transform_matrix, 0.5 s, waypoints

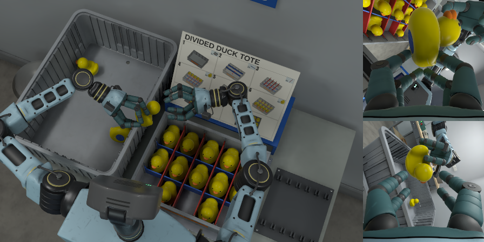R 494 100 319, -50 86 -10, 30 27 92, 54, tips 19 -35 131, 19 35 131, -19 35 131, -19 -35 131. L 404 161 329, -7 -90 -42, 61 -38 69, 36, tips 18 24 131, 19 -28 132, -19 -7 126, -19 7 126. Base. Camera -111 -224 1699, 37 18 -91, 40 -92 -1
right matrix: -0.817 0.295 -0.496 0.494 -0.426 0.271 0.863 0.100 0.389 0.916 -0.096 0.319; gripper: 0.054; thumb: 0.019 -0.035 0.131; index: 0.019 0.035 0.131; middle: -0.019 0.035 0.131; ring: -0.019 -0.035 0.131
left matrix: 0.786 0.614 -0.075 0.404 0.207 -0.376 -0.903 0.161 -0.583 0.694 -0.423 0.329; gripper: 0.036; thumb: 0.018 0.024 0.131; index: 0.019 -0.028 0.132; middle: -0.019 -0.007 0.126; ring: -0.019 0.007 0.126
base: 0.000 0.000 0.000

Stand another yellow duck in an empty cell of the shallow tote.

right matrix: -0.811 0.284 -0.511 0.479 -0.412 0.343 0.844 0.122 0.415 0.895 -0.162 0.318; gripper: 0.045; thumb: 0.019 -0.030 0.131; index: 0.019 0.030 0.131; middle: -0.019 0.030 0.131; ring: -0.019 -0.030 0.131
left matrix: 0.786 0.613 -0.075 0.404 0.208 -0.376 -0.903 0.160 -0.582 0.694 -0.423 0.329; gripper: 0.021; thumb: 0.018 0.011 0.128; index: 0.019 -0.004 0.124; middle: -0.019 -0.006 0.125; ring: -0.019 0.006 0.125
